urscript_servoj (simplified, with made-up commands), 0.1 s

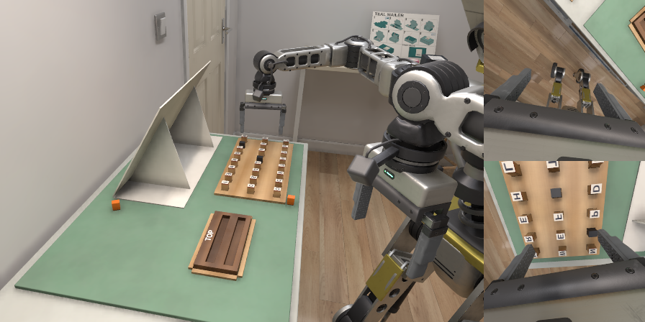R joints 82 104 -86 102 -86 85 -71, 288 -537 90, 2 5 -100, 93 -36 0, 110. L joints 109 40 -86 110 -70 100 -108, 380 135 237, 0 0 -100, 0 -100 0, 110. Torso joints 417. Base. Camera 703 431 570, -30 -82 -49, -95 32 3
right: servoj([1.4340, 1.8149, -1.5049, 1.7735, -1.4988, 1.4804, -1.2469])
right: rq_move(0)
left: servoj([1.9069, 0.7000, -1.5085, 1.9245, -1.2286, 1.7374, -1.8784])
left: rq_move(0)
set_torso([0.417])
set_base([0.000, 0.000, 0.0000])

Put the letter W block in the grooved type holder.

right: servoj([1.3987, 1.8761, -1.4994, 1.7555, -1.5314, 1.4698, -1.1916])
left: servoj([1.9070, 0.6991, -1.5087, 1.9237, -1.2290, 1.7376, -1.8785])
set_base([0.000, 0.000, -0.0001])
